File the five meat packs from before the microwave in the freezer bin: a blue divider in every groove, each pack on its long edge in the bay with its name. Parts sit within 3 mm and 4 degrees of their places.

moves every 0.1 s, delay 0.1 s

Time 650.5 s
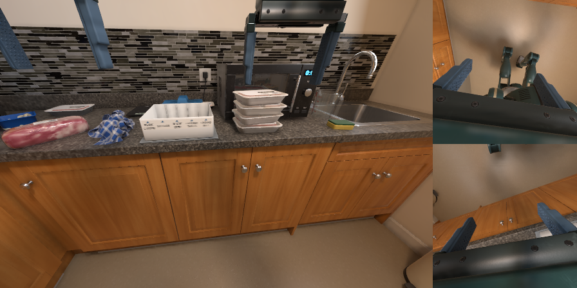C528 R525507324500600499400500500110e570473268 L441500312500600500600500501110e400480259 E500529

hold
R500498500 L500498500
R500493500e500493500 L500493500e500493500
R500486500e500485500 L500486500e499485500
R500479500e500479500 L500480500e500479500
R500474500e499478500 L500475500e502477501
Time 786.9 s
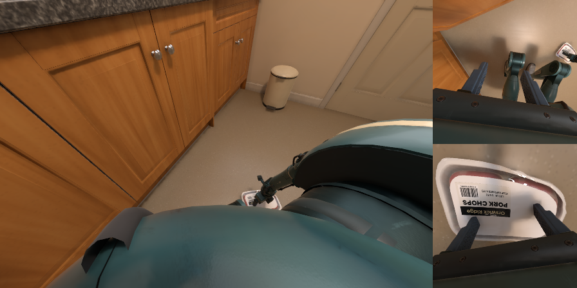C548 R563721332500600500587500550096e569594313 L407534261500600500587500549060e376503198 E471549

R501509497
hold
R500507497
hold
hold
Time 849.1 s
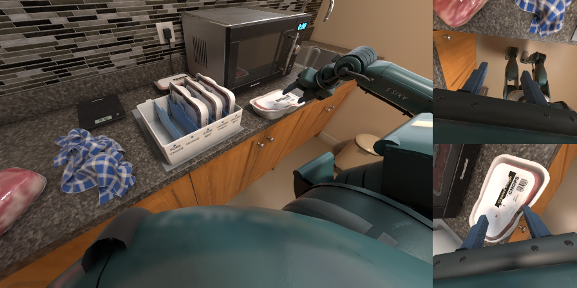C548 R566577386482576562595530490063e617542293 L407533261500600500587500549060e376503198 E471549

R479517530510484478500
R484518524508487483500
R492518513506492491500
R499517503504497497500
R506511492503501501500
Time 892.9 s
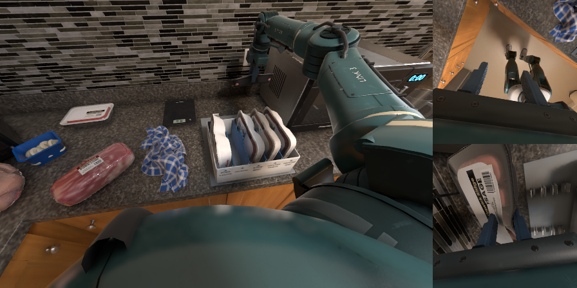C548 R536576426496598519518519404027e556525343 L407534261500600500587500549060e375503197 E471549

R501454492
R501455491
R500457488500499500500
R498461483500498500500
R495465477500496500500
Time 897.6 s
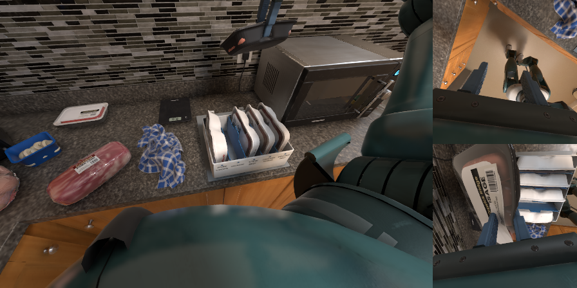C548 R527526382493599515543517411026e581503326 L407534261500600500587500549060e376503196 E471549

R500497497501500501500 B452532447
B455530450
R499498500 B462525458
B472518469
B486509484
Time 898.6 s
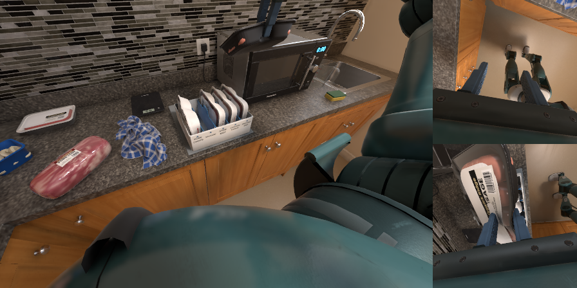C548 R527526382492599515543517411026e581503327 L407534261500600500587500549060e376503197 E471549

hold
hold
hold
hold
hold
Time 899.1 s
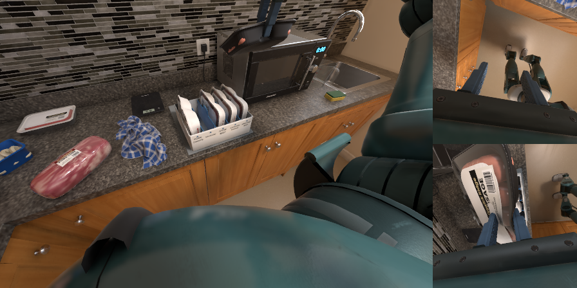C548 R527526382492598515543517411026e581503327 L407533261500600500587500549060e376503197 E471549

hold
R500499499 L500501500
R500503499e499505500 L500505499e500505500
R500511499e499512500 L500513499e500513500
R500519500e499519500 L500521499e500520500
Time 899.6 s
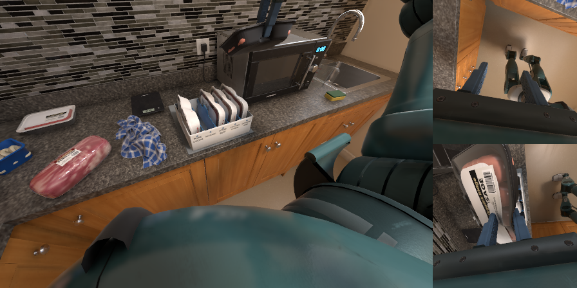C548 R527526382492598515543517411026e581502327 L407534261500600500587500549060e376502197 E471549

R500524500e501523500 L500526500e499524500
R500524500e501524500 L500526500e499524500
R500522499e500523500 L500524500e499523500
R500521499e500522500 L500523499e500523500
R500521499e500522500 L500523499e500523500
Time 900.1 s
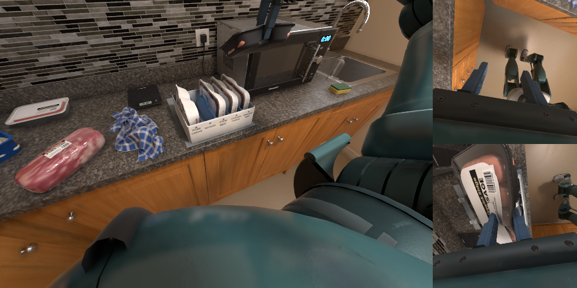C548 R527527382492598515543517411026e582504327 L407535261500600500587500549060e375504197 E471549

R500520500e499522500 L500522499e500522500
R500517500e498520500 L499519500e500521500
R500512499e497517500 L499514500e501517501
hold
hold
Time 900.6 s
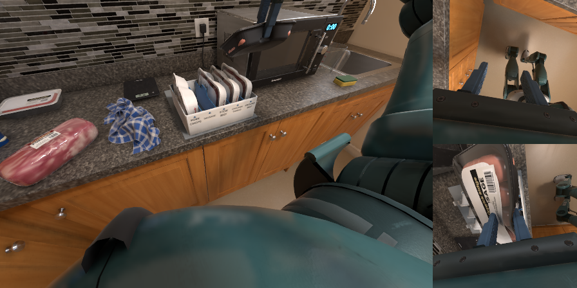C548 R527526382492599515543517411026e581503327 L407534262500600500587500549060e376502197 E471549

hold
L500501499
hold
hold
hold
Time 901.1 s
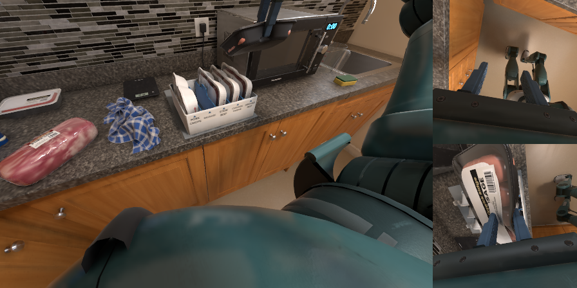C548 R527525382492598515543517411026e581503327 L407534261500600500587500549060e376503197 E471549

hold
hold
hold
hold
hold
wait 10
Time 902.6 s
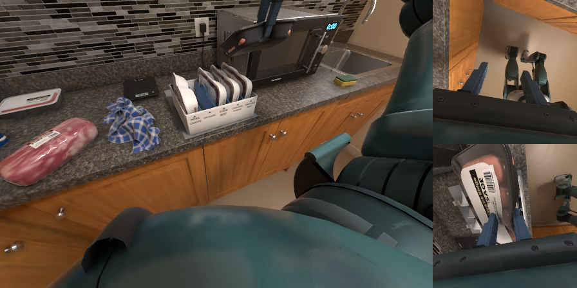C548 R527526382492598515543517411026e581503327 L407534261500600500587500549060e376503197 E471549

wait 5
R506498500
R514498500
R527499500
R537499500
R542502502501501500500
R542507505
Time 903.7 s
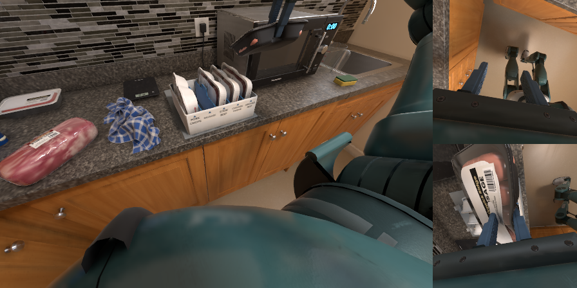C548 R540526383492598516543518411026e589508324 L407534261500600500587500549060e376503197 E471549

R539513509501501500500
R536518513
R535523516502501500500
R533525517
R533525518
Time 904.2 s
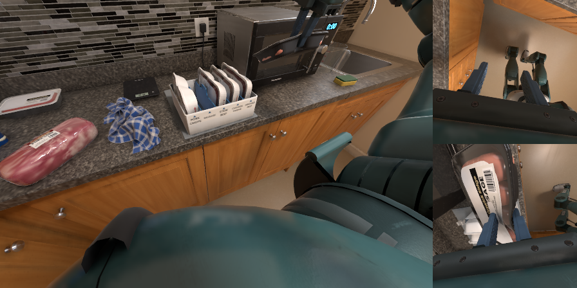C548 R558534388492598517542519411026e595515321 L407534261500600500587500549060e376503197 E471549

R533525518
R532525518
R532526518502501500500e504506498
R530525517503501501500
R527525515504500501500
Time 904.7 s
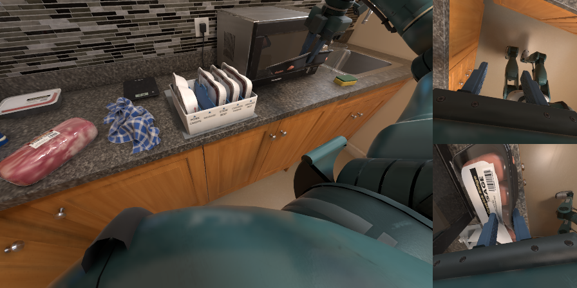C548 R575549398492598518541519411026e598520320 L407534261500600500587500549060e376503197 E471549

R521528512505500501500
R514531510506500502500
R506532506508500504500
R502531502510500504500
R502529498512500505500
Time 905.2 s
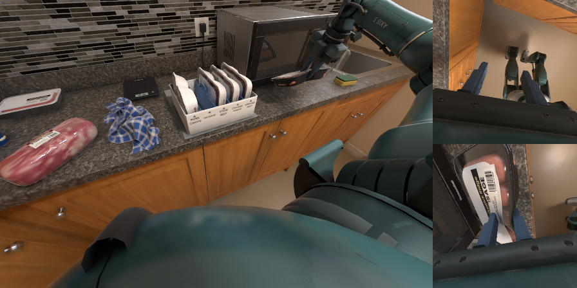C548 R585567405487595528540530413026e604530316 L407533261500600500587500549060e376503197 E471549

R503526494514500506500
R505521489516500507500
R507517485517500508500
R507515484517500507500e517533458
R506515485516500507500e512532460
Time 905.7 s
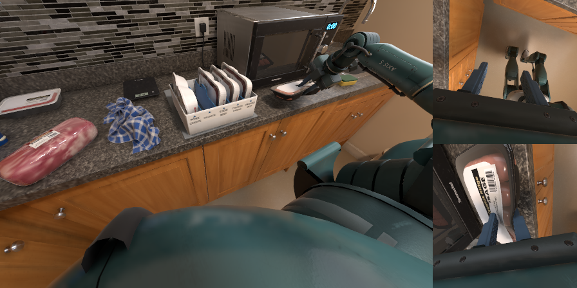C548 R587580400477583551534556425026e615545297 L407533261500600500587500549060e376503197 E471549

R505515487514500506504e507528466
R505515488511500505500e504522472
R504515489509500504500e502518476
R504515490508500503500e500518479
R503511493507500503500e499514485
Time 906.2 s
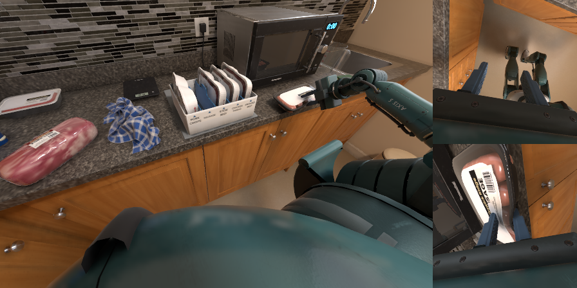C548 R589589394470569566528573437025e618556282 L407533261500600500587500549060e376503197 E471549

R502506496505500502500
hold
R500500498
R500499499501499500500
hold
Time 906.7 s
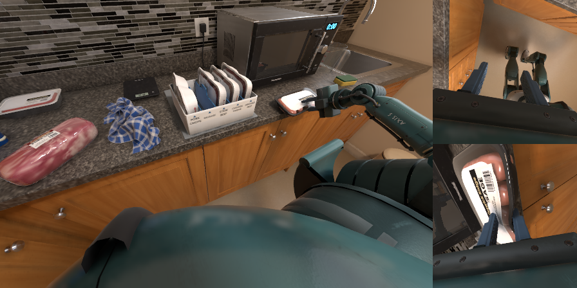C548 R590592392469564570526576441025e618558279 L407534261500600500587500549060e376503197 E471549

hold
hold
hold
hold
hold
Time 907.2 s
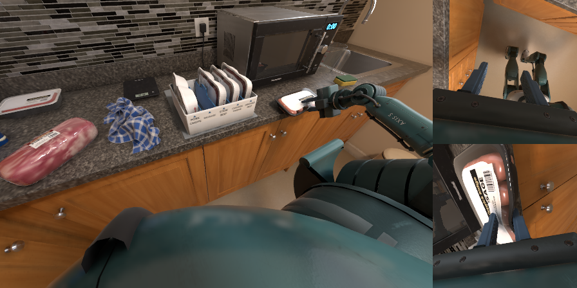C548 R590592392468564570527577442025e618559279 L407534261500600500587500549060e376503197 E471549

R500499500500500500525
hold
R500499500
hold
hold
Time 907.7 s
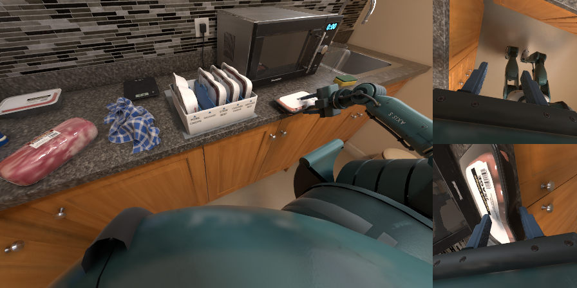C548 R590592392468564570527577442050e618558280 L407534261500600500587500549060e376503197 E471549

hold
R500500499
R501499496499500499500
R503496492498500499507
R506492487496500498500
R508491482494500498509
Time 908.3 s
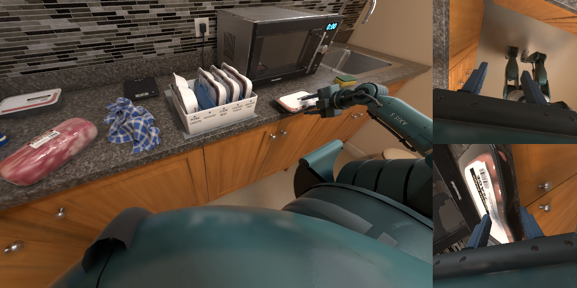C548 R591591391469565569527576441054e618558278 L407534261500600500587500549060e376503197 E471549

R509490480493501497500
R508490482494500497500e501499492
R505492487495500498500e500501496
R503496493
R502499497
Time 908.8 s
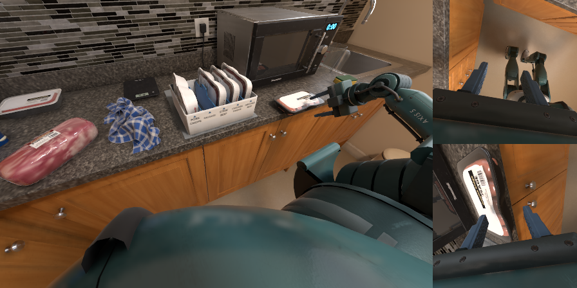C548 R595586382472574562531568433063e619557274 L407534261500600500587500549060e376503197 E471549

hold
hold
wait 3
R499500501
hold
hold
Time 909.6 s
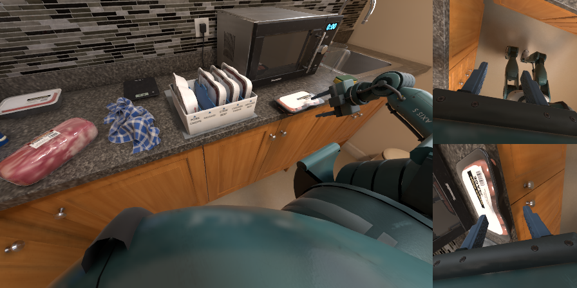C548 R595586381472574561531567433063e619557274 L407534261500600500587500549060e376503197 E471549

hold
R499501502502501501500
R499504503505502502500
R498508506509504503500
R497511508513506504500
R495512509516507505500
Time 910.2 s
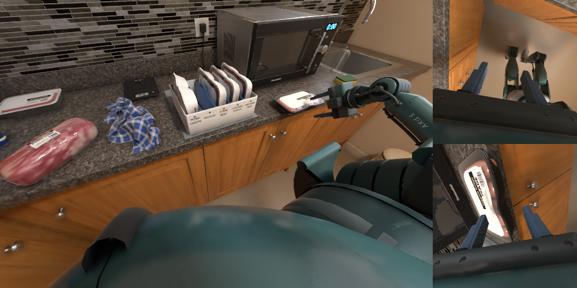C548 R594588383473567569525574438063e618561271 L407534261500600500587500549060e376503197 E471549

R495512510517508505500e491525485
R496512510517508505500
R496511511518507505500
R495508514518504505500
R494504517517502505500
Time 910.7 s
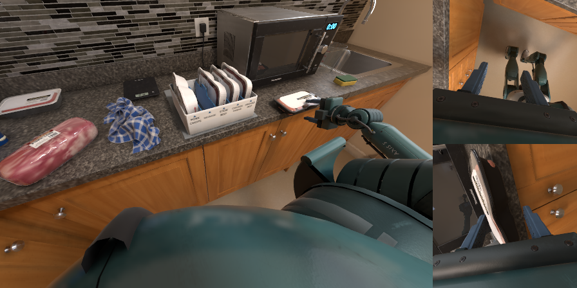C548 R592594389478539589510592462063e613573266 L407533261500600500587500549060e376503197 E471549

R495501517515501504500
R496500514513501502460
R498498508508500501500
R500497503503500500500
R500495500501500498500e502496500
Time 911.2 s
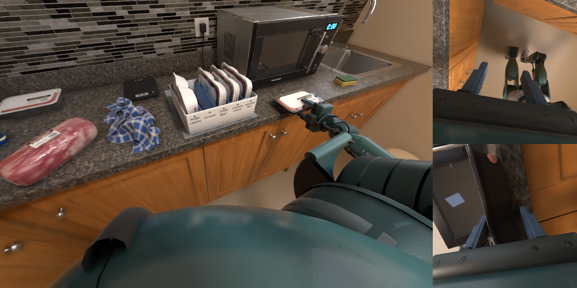C548 R590594396477518596504598483045e613572270 L407533261500600500587500549060e376503197 E471549

R500493499501500497500e500500498
R500493499
R500493499501500499500
R500494500501500499500
R500496500501500499493
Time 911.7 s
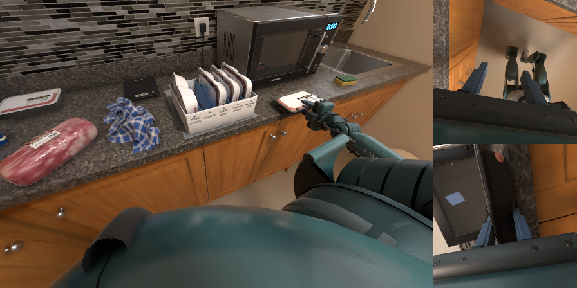C548 R590592395478518596507598483029e613572269 L407533261500600500587500549060e376503197 E471549

hold
hold
hold
hold
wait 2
R499497501498500499500
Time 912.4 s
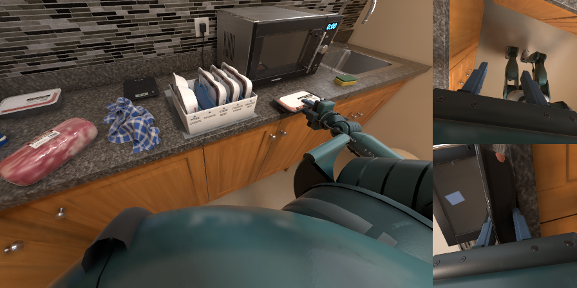C548 R590591395478518596508598484028e613573269 L407534261500600500587500549060e376503197 E471549

R498496502495500498500
R497493503491500496500
R498490504487500493500
R498487505484500492500
R498485505483500492500
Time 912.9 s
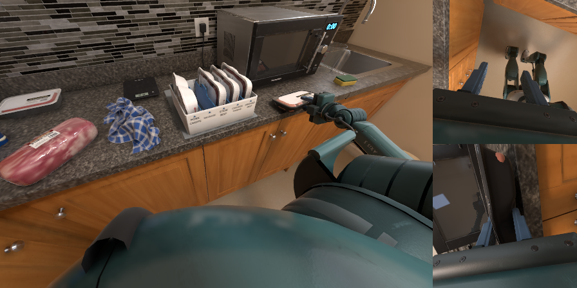C548 R589588397480538590518592465028e612574274 L407534261500600500587500549060e376503197 E471549

R497486505483500492500
R496487507483500491500e507472531
R495489508483500491500
R495489508483500492500
R495488507484500492500e501459533
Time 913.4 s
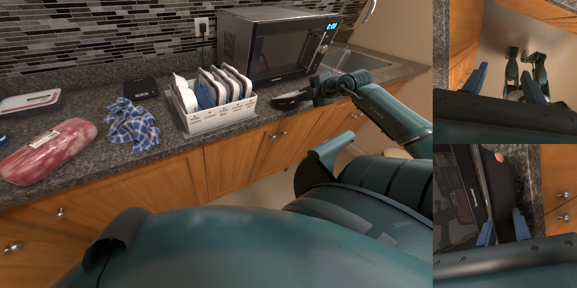C548 R587583401489568573532572438028e615557290 L407533261500600500587500549060e376503197 E471549

R496486505484499491500e498457531
R495484501485497490500e495464527
R495480497486495489500
R496478493488493488500
R496474491489492488500
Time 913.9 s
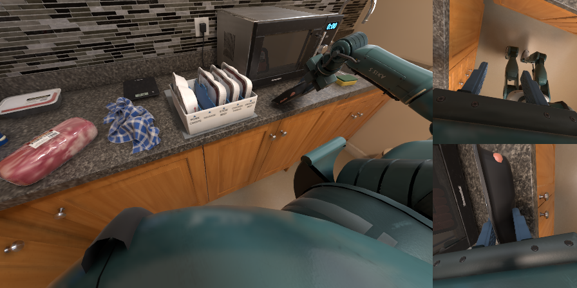C548 R585576401500585553546547425028e613542302 L407533261500600500587500549060e376503197 E471549

R494473490491491488500
R491471491493489487500
R488471492496487487500
R485470494499486488500
R483471494501485488500
